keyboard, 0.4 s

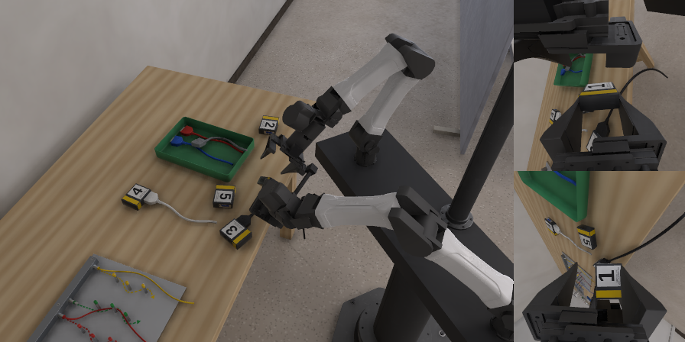R 8 972 925, -65 71 -26, 76 59 -27, 75. L 12 981 844, -33 55 77, 77 63 -12, 60. Camera 1096, -3 73 68, 100 4 0

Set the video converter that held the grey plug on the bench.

R> d15 f5 s22 i2 q10 j2 L> x10
